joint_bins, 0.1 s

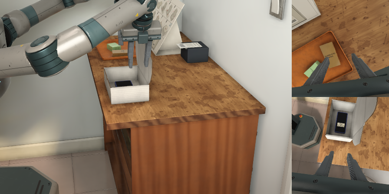R joints 108 37 -83 68 118 -102 -60, 680 -227 201, -7 37 -93, 99 17 0, 44. L joints 110 57 -96 91 102 -101 28, 610 417 96, 0 0 -100, -12 -99 0, 74. Torso joints 485. Base. Camera 658 -1579 682, 3 91 -41, 100 -4 0

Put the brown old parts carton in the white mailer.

128 128 128 128 128 128 128 88 126 131 127 129 126 130 132 148 128 128 128 128
